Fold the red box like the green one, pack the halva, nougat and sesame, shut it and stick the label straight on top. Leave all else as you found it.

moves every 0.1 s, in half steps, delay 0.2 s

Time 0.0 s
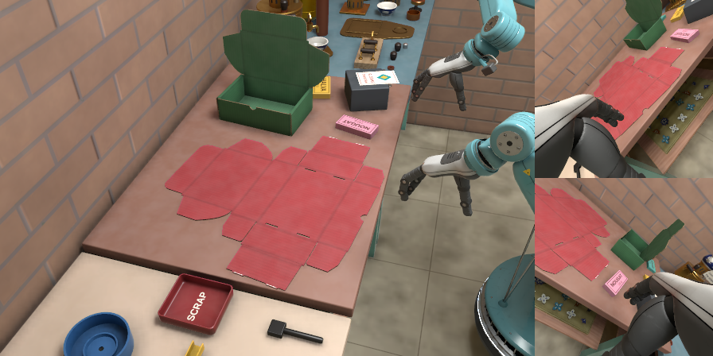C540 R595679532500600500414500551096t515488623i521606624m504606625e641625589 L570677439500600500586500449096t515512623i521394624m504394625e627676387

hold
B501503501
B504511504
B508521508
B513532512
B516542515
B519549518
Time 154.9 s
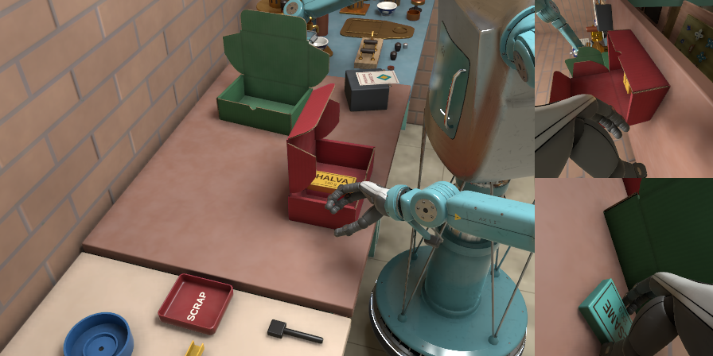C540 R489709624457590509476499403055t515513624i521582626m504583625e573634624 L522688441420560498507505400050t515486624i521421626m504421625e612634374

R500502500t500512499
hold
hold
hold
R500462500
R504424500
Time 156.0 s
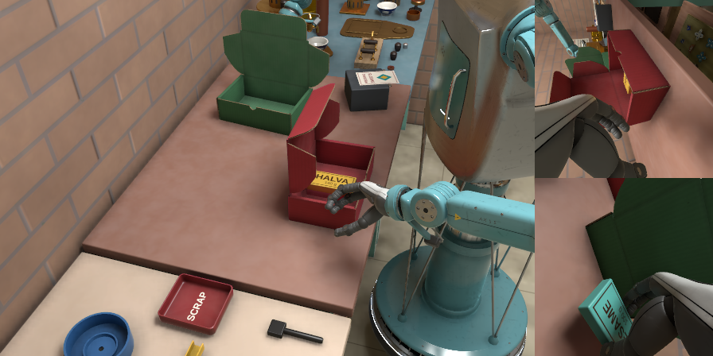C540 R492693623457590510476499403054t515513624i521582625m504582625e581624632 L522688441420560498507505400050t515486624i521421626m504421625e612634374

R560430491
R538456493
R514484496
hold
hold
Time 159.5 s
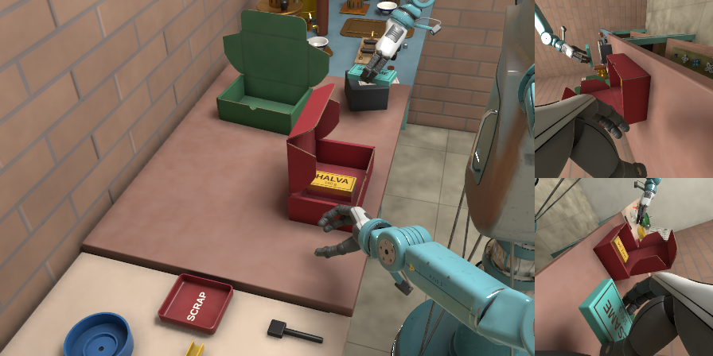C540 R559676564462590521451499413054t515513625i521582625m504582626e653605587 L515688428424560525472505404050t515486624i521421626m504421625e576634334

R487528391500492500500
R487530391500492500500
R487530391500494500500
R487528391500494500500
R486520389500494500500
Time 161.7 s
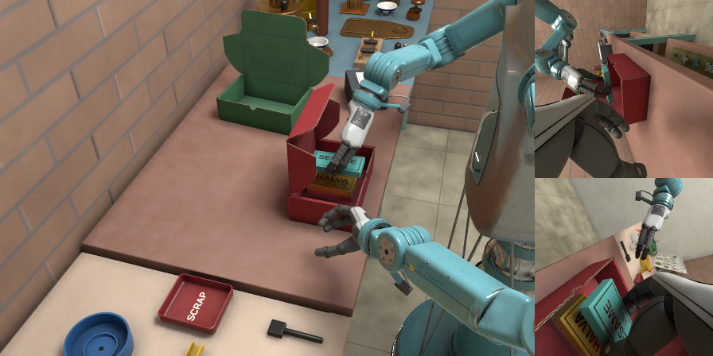C540 R528687487458590513467498406054t515513625i521582625m504582626e600655557 L515688428424560525472505404050t515486624i521421626m504421625e576634334

hold
R493518504
R486536508
R487548506
R494548501
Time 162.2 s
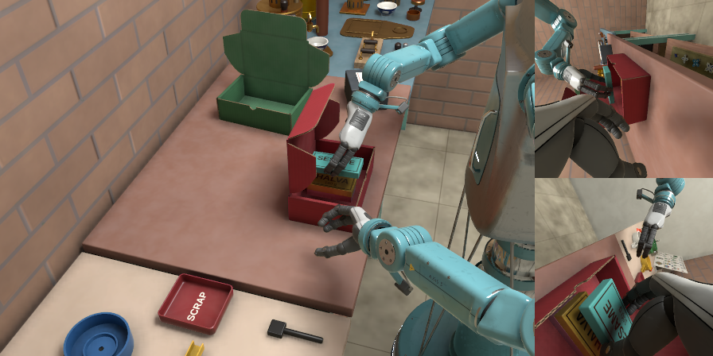C540 R527690488458590513467499406054t515513625i521582625m504582626e600656557 L515688428424560525472505404050t515486624i521421626m504421625e576634334

R500540500
R502526499
hold
R500506500t501509499i499494500
R501506502t501503500i500498500m500499500
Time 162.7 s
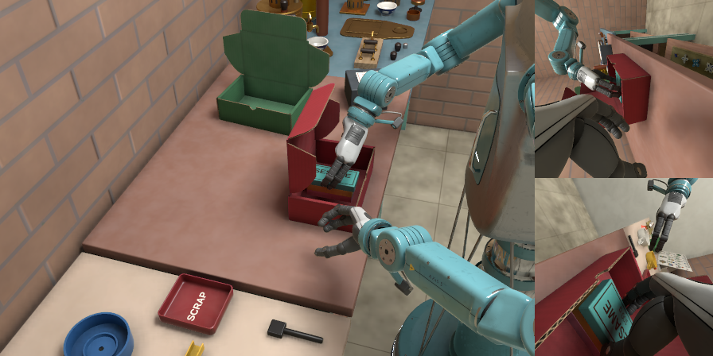C540 R525699489458590513467498406054t515513625i521582625m504582626e602658556 L515688428424560525472505404050t515486624i521421626m504421625e576634334

Rt501500500i500501500m500501500
Rt501499500i501502500m500502500
Rt501498500i500502500m500502500
Rt500498500i500502500m500502500
R500500500t500494500i500505500m500505500
Rt500495500i500504500m500504500
hold
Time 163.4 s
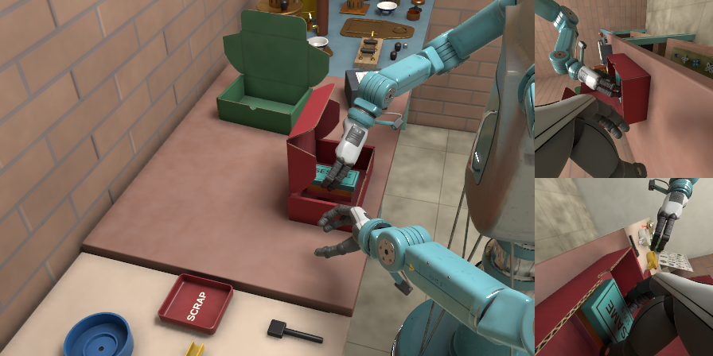C540 R525700489458590513467498406060t515510624i521584625m504585626e602658556 L515688428424560525472505404050t515486624i521421626m504421625e576634334

hold
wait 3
R503468498494514494500t500503500i500497500m500497500 L501498509505490490500
R510438496485526488500i500498500m500499500 L503496520511480479500
R517424497481532484500t501507500i500495500m500498499 L504494526515474474500
R522428498482534483500t500501500i500499500 L505496523514474473500
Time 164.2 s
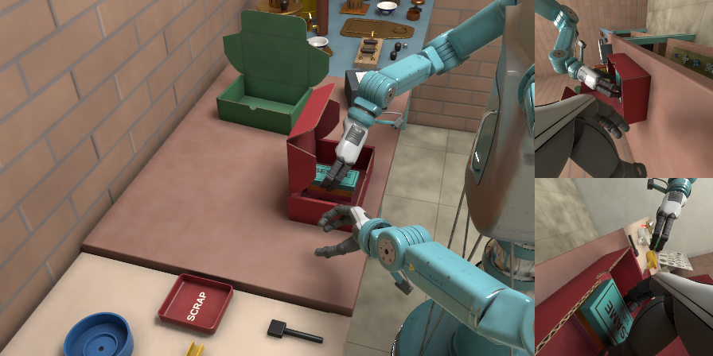C540 R526699489459590513466498406068t515505624i521588625m504588626e602658556 L515688428425561525473506404050t515486624i521421626m504421625e576636334

R526430500482534483500t500504500i500496500m500497500 L502496522514474473500
R532432502482534483500t500499500i500500501m500498500 L503496524514474473500
R536432506482534483500i500501500 L503496524513474476500
R536434506483534484500i500501500 L503496524513474476500
R536434506483532484500 L502496522513474476500
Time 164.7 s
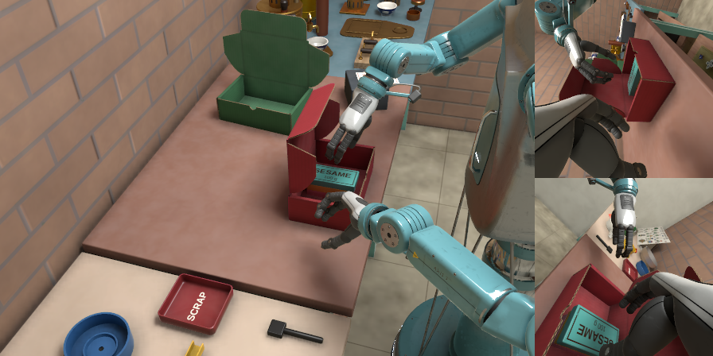C540 R532679488477597507437491423058t515511624i521583626m504584625e602658555 L516688434437576517501522402050t515486624i521421626m504421625e584651343

R534434505482532483500 L502496522514474473500
R523430507482532483500 L502496522514474473500
R510428508482534483500 L502496522514474473500
R492428510482534483500 L502498522513474476500
R477430509482534483500e444464489 L502496522513474476500
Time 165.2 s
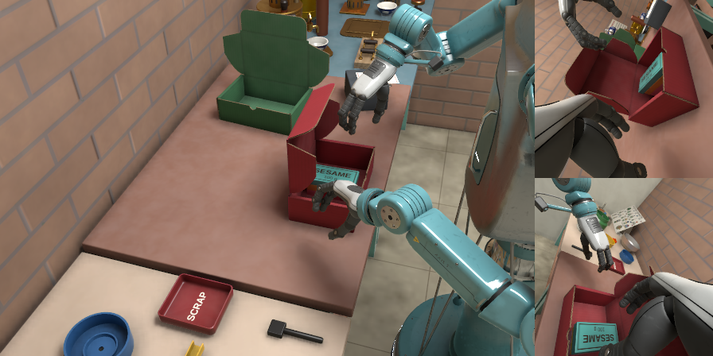C540 R541663489491600497418491444060t515509624i521584626m504584625e599658553 L517687439451586514526529408050t515486624i521421626m504421625e589664355

R466432509483532484500e443444507 L502496522514474473500
R461434510482532485500e449432520 L501496521514474473500
R461434510482534485500e454428524 L501498521514474473500
R462438511482534485500e462428523 L503498520513474476500
R461456512482534485500e478436525 L503498520513474476500
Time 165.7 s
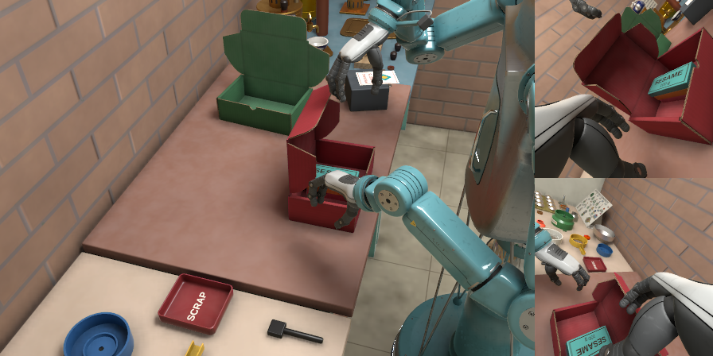C540 R536643491503598481403498474060t515509624i521584626m504584625e585646553 L519686446471595516556530423050t515486624i521421626m504421625e592672370

R462480514482534485500e492454526 L501498521512474474500
R462516518482534485500e506490517 L501498521514474473500
R460544522482534485500 L502500522515474474500e489508528
R450550526482534485500 L503502520513474476500e477500505
R441538529482534485500 L502504518512476474500e480500505
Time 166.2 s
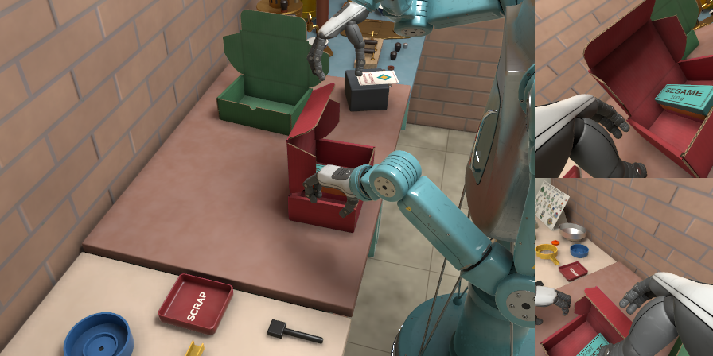C540 R527635494507593463401509504060t515509624i521584626m504584625e580633559 L520686451490597523579522442050t515486624i521421626m504421625e593677385

R436532530482534485500 L503508517514476473500e484500508
R441530529483532487500 L503512517515474474500e492502510
R462520518490520492500 L503516512513474476500e492500502
R485506507 L502518511513476476500e496500505
L501512506508484483500e499500505
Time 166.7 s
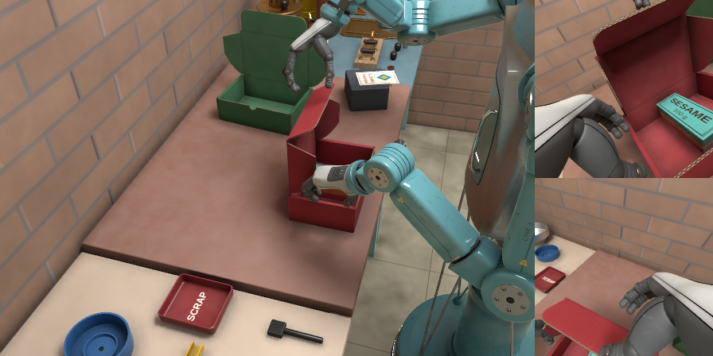C540 R512645501506584446408526530060t515509624i521584626m504584625e581638556 L521688456506594534593508464050t515486624i521421626m504421625e589677387

hold
hold
hold
hold
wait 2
L500498500
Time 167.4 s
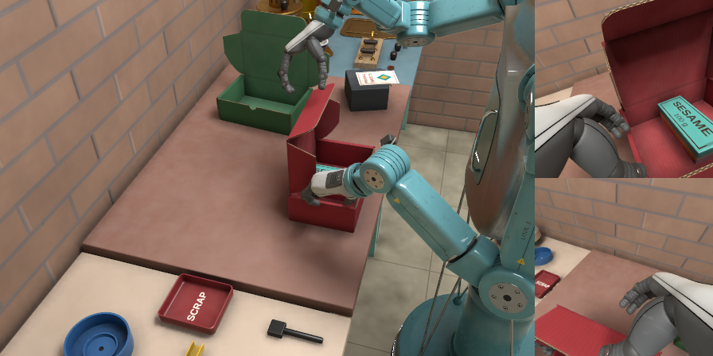C540 R510646502505584445409527533060t515509624i521584626m504584625e581638556 L522690458512591541597498475050t515486624i521421626m504421625e588677388

hold
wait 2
R516526495499500503500 L500508500
R531552490501498506500 L501514502
R547562485505498516500 L502518503e505500492
R554552481509500527500t500503500i500498500m500498501 L502516503e499498487
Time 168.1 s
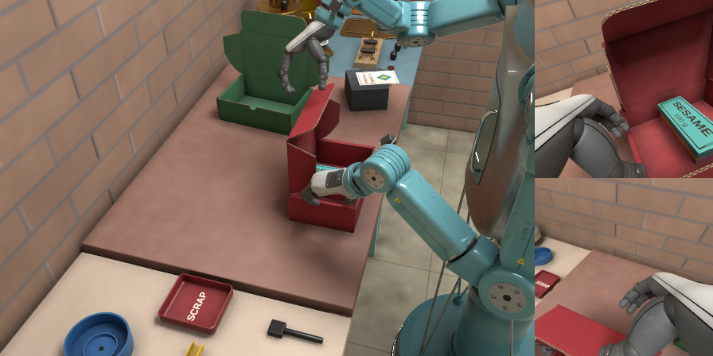C540 R511648501504584445409526533060t515509624i521584626m504584625e582640556 L522690458512591541597498475050t515486624i521421626m504421625e589677388

R548546482511500529500m500499500 Le498498489
R532544487509500527500t500508500i500496500m500498500 Lt499500501
R521540492507500524500t500512499i500493499m500496499 L501512502498498501500t498500501
R519534493507500519500t500508500i500495500
R519528493506500517500t499509499i500493500m500494500
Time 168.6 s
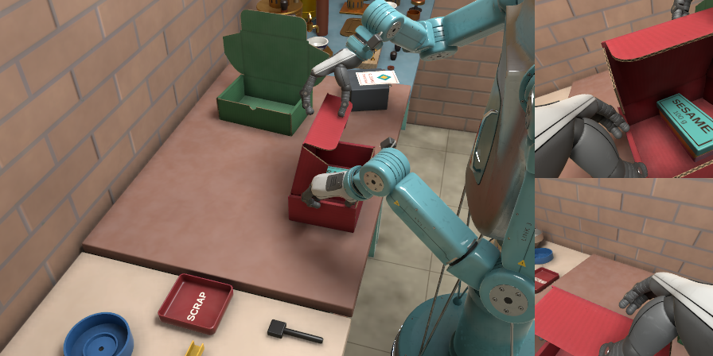C540 R522661498487587451406505534055t516512624i521582626m504583625e597651560 L522692458512590541597498475050t516486624i521421626m504421625e588677386

R519526493507500519500i500495500 L501512502500500500500
R524524493507500519500t499504499m500496500 Lt497500500
R525526492508500521500
R530534491510500524500
R533542489511500529500i500498500
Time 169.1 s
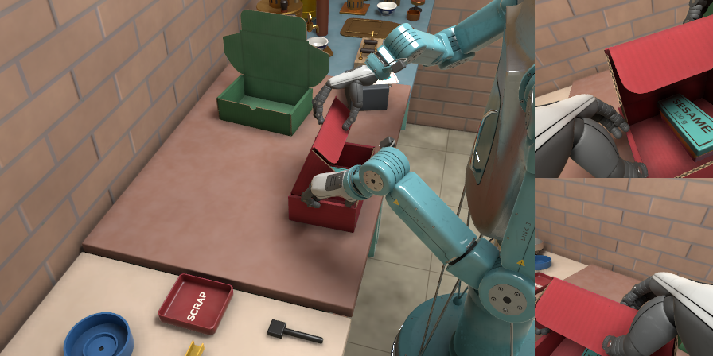C540 R526666496473586456406488533041t516520624i521575625m504578625e608658560 L522692458513591541597498476050t516486624i521421626m504421625e588677386

R535548488512500530500 Lt496499501
R531550490513500532500e578524485
R525550492512502530500e571520482 Lt496500500
R521546492509500527500
R511530495507500515500i500499500
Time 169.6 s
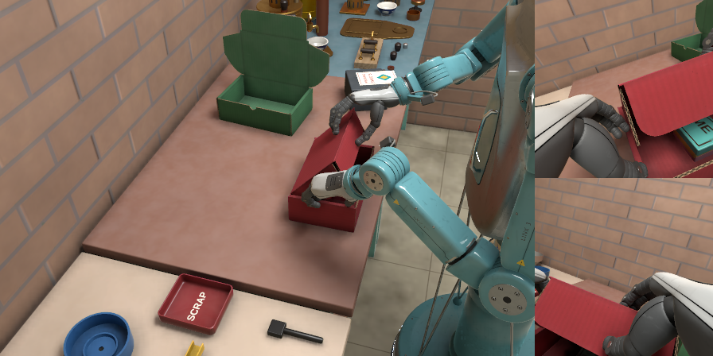C540 R535675493450579464414459530041t516520624i521574625m504577625e626664558 L522692458513591541597498476049t516485625i521421626m504421625e588677386

R503516498503500505500t501504500 Lt495500500
hold
hold
Rt501503500i499500500
R497512502502500503500t501502500 Lt495501499
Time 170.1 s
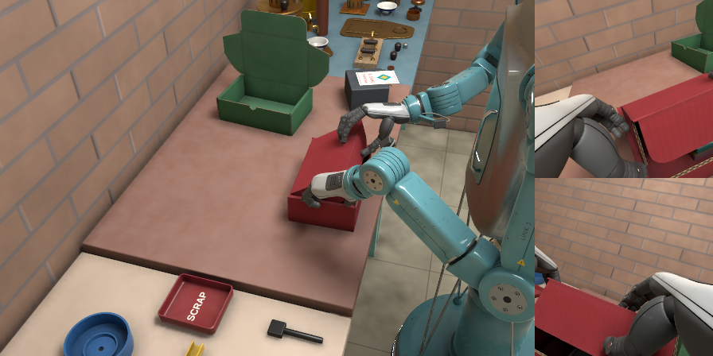C540 R538680492440573468420447528042t516520624i521575625m504578625e635666555 L522692458512590541597498476049t516485625i521421626m504421625e588677386

R499526503505498516500t501501500i500501500m500498500
R503534501507496524500 Lt494501499
R509534499508498521500t501503500
R514524496502500508500t500502500m500499500 Lt497501500
R517508494496502486500t500501500m500499500
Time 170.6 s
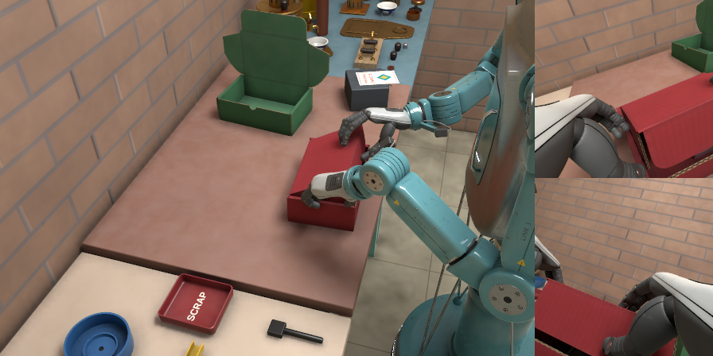C540 R538683492435569469424440526043t516519624i521575625m504578625e640667553 L522692458512591541597498476050t514486624i521421626m504421625e588677386

R519502493490500469500t500499500i500501500m500500499 Li500500499
R519508493489500462500t500497500m500500499 Lt499500500
R516522495489500462500t500498500m500498500 Lt499500501
R511526495489500467500t500498500i500501500m500499500 Li500500501
R508526498492500475500t500494500i500506500m500503500 L502502499
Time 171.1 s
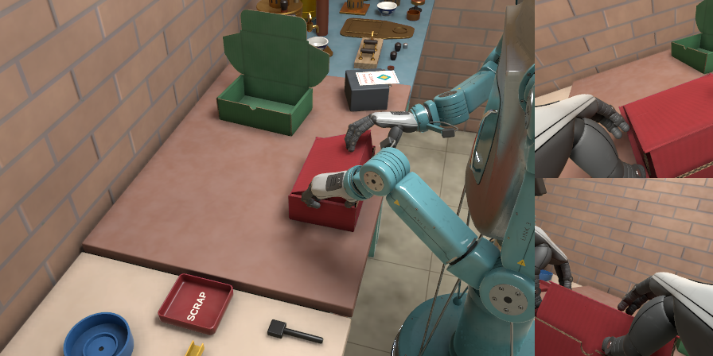C540 R543686491440573467420446527045t516519624i521577625m504581625e641667554 L522692458512591541597498476050t513486624i521421625m504421625e588677386

R506524499494500483500t499494500e485496509 L501488497t499499500
R503522501498500489500t499495500m500503500 L499472494t499500500
R500520500 L496464490t501500500
R498514501 L494464487t502500500
L493464485
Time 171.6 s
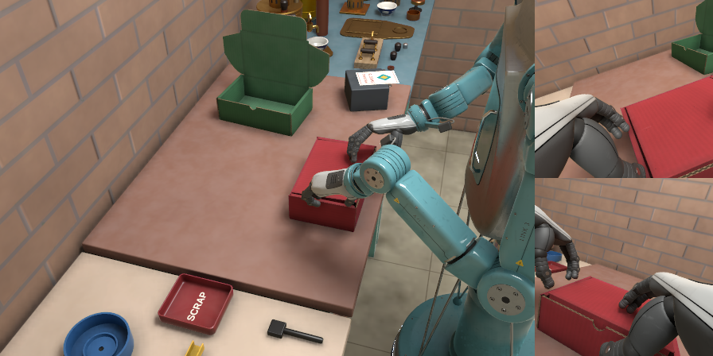C540 R546693490458582461410468530057t516512624i521582625m504586625e637666556 L522689458512591540597498476050t513485625i521421626m504421625e587677386

L495472489
L499486494
hold
Rm499500501
hold
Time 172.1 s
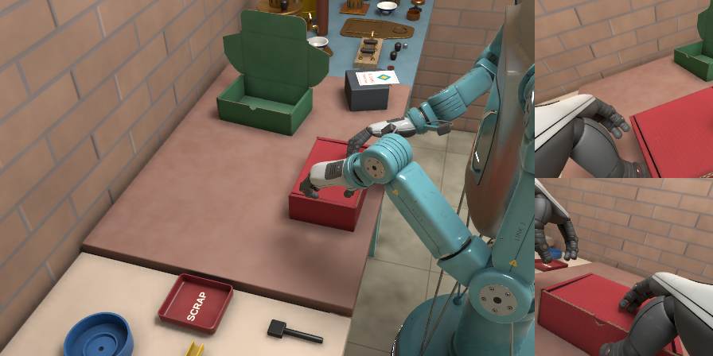C540 R546694490459582461410469530058t515511624i521583625m504586625e638666556 L521682455512591541597498476049t515485625i521421626m504421625e583677386

R502496503500498500500t500503500i500497500m499498500
R510470520500494504500t500509500i500492500m500492500
R521442541501490513500t500512500i500488500m500488500
R531452575503488517500t500511500i500488500m500488500
R539480598503486517500t500509500i500494500m500488500 L500500500
R542496610503486517500t500503500i500495500m500494500e575392573
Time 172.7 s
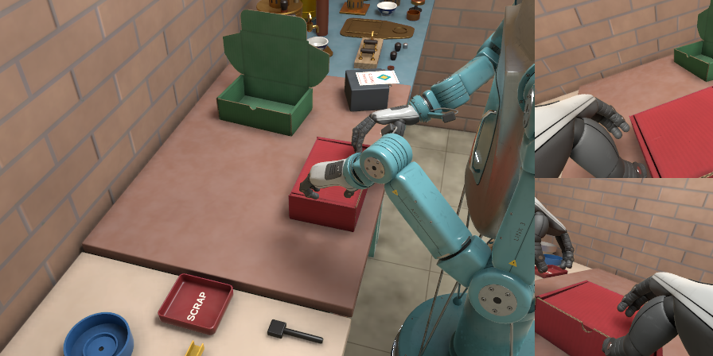C540 R549687496456580460411463525040t515520625i521573626m504577626e640662561 L521682455512591541597498476049t515485625i521421626m504421625e583677386

R540498607503486517500t500503500m500495500
R533496588504488514500t500503499i500495499m500499499
R526496566502492511500t500501500i500499500m500498500
R521494553501494509500t500501500e553478487
R517494551501494509500e567512457
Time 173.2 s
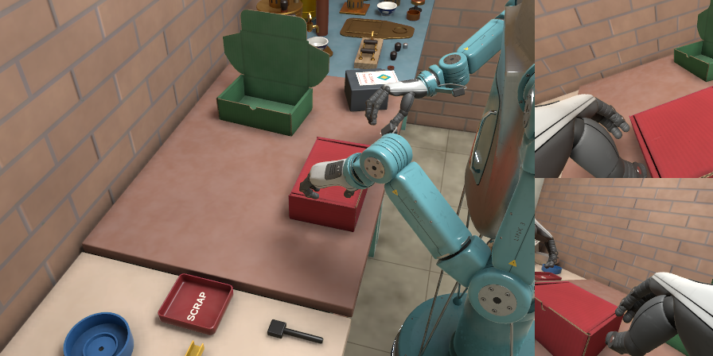C540 R558685519450576458414451514025t515527624i521566625m504567625e658638577 L521682455512591541597498476049t515485625i521421626m504421625e583677386

R516496549502496508500e587560405
R519500554504498507500e582578382
R521496553504498507500e553560399
R518492548504498510500e527538429
R517492551502498511500e515528448
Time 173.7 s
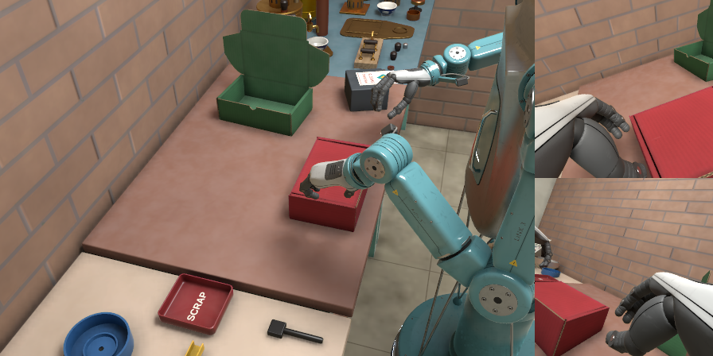C540 R563683534447572456417445509024t515527624i521566626m504566626e676645560 L521682455512591541597498476049t515485625i521421626m504421625e583677386

R528492572504496514500e506530452
R538490596504494518500e499528461
R545488608505496520500e492524475
R545488608504498521500
R545488608505500520500
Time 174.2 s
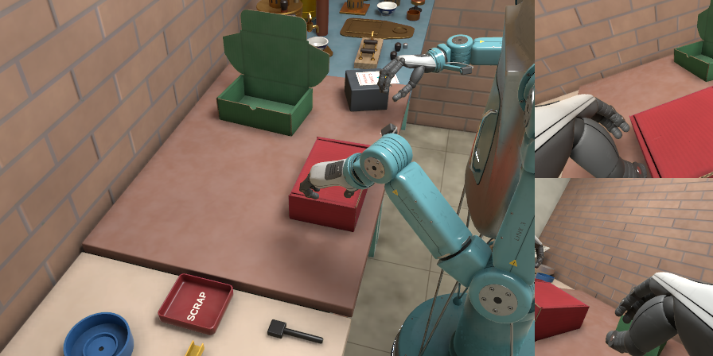C540 R571681553440567457425435504023t515528624i521566626m504566626e680653546 L521682455512591541597498476049t515485625i521421626m504421625e583676386

R543486609505500520500
R543484609505500520500
R541484609505500520500
R539484610505500520500e450500549
R535484600504500518500
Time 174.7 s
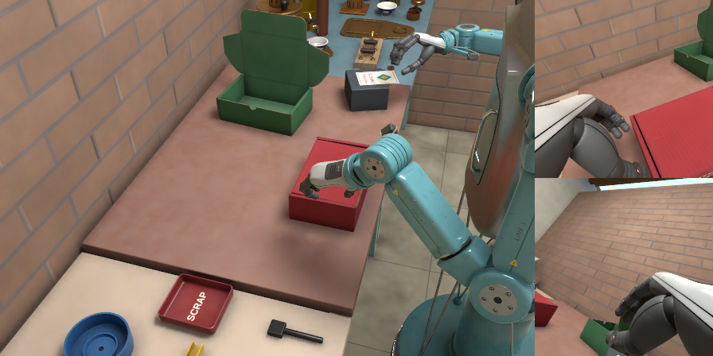C540 R582677581428556459438421501023t515528624i521566626m504566626e675656548 L521682455512591540597498476049t515485625i521421626m504421625e583677386

R521490562503500512500
hold
hold
R498498501
R498500501
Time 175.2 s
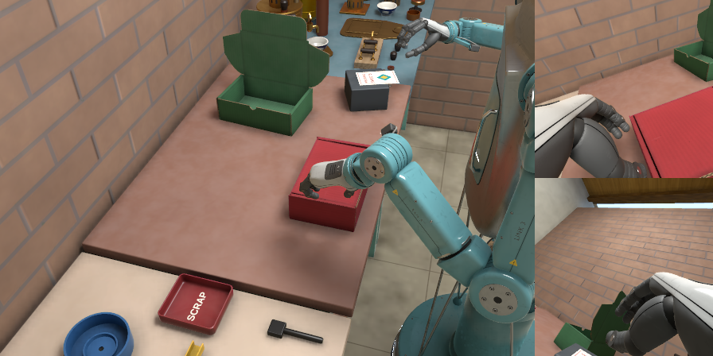C540 R589674597422548461448415499023t515528624i521566626m504566626e666656558 L521682455512591540597498476049t515485625i521421626m504421625e583676386

R496518500
R492544498
R489562497
R489566497
R488564491
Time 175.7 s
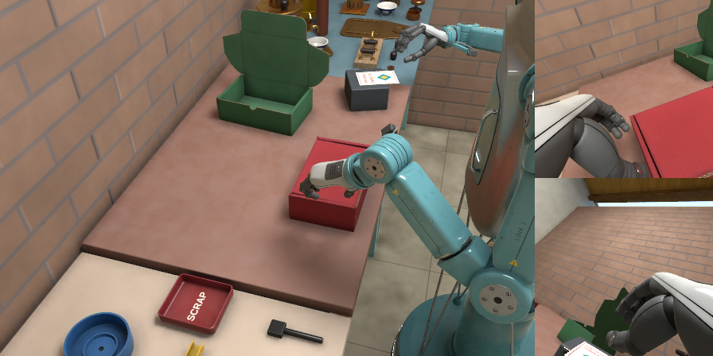C540 R587680597422549461447415499023t515528624i521566626m504566626e664656558 L521682455512591540597498476049t515485625i521421626m504421625e583676386

R485562483
R483546484501502497500
R484522493i500499500m500499500
R487504498t500505500i500494500m500494500
R491498501500500500500
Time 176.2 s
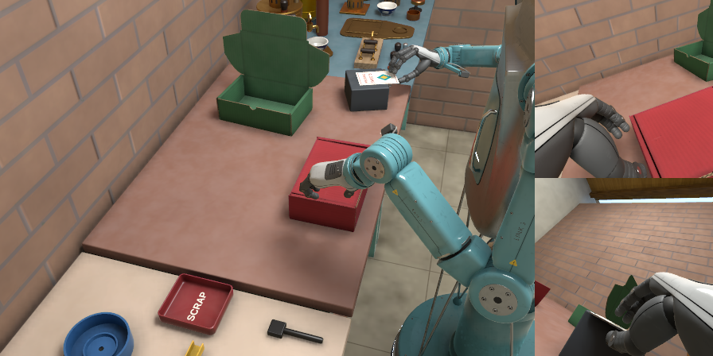C540 R584694594422549461447415499023t515528624i521566626m504566626e655660558 L521682455512591540597498476049t515485625i521421626m504421625e583676386

R493496500t500505500i500494500m500494500
R493494500t500504500i500494500m500494500
R495494499t500504500i500494500m500494500
R495496499t499504500i500493500m500494500
R496498500t499505500i500494500m500494500
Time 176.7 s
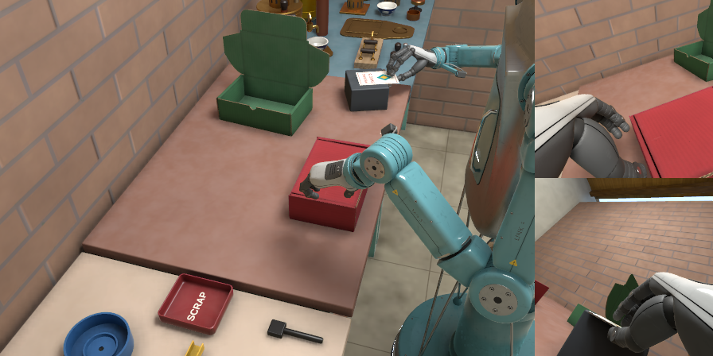C540 R581693594422549461447415499009t516534624i521557626m504557626e654661558 L521682455512591540597498476049t515485625i521421626m504421625e583676386

Rt500502500m500499499
Rt500505498i500497498m500498498
Rt500508497i499495497m500496497
Rt500510496i499495497
R498496501t500509497
